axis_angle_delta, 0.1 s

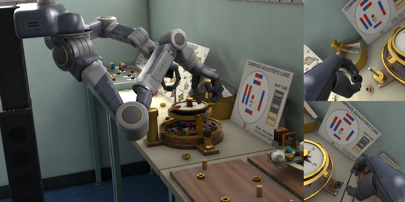R 499 -253 189, 0 0 -100, 100 2 0, 34, tips 15 22 124, 24 71 125, 6 72 125, -10 40 66, -21 39 59. L 489 110 157, 0 0 -100, -100 -1 0, 20, tips 16 -29 124, 24 -65 125, 6 -65 125, -10 -40 58, -21 -40 52. Base. Camera -53 -1599 588, 25 93 -26, 96 -28 -6

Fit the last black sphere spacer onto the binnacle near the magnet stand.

right position: 0.0 0.0 0.0; gripper: 3.4; thumb: 0.0 0.0 0.0; index: 0.0 0.0 0.0; middle: 0.0 0.0 0.0; ring: 0.0 0.0 0.0; little: 0.0 0.0 0.0
left position: 0.3 -3.6 2.8; rotation: -0.89 0.44 -0.09 0.1; gripper: 0.6; thumb: 0.0 -1.4 -0.4; index: -0.1 0.8 -0.2; middle: 0.0 0.8 -0.3; ring: 0.0 0.0 0.0; little: 0.0 0.0 0.0
base: 0.0 0.0 0.0
